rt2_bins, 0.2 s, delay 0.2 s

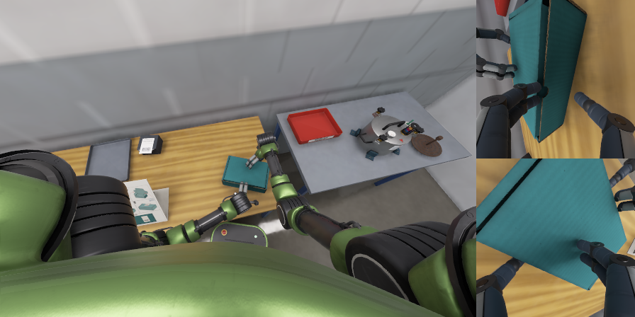R 518 -34 83, -28 36 -89, -63 63 45, 78, tips 0 -53 144, 12 40 146, -12 45 147. L 357 11 74, 74 -3 -67, -67 3 -74, 51, tips 0 38 145, 12 -30 145, -12 -31 146. Base. Camera 95 8 953, 46 6 -89, 12 -99 0

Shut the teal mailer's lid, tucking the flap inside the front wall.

0 128 128 128 128 128 128 121 128 130 128 128 129 128 128 128 128 128 128 128 128 128 128 127 128 128 128 128 126 129 128 127 128 128 128 128
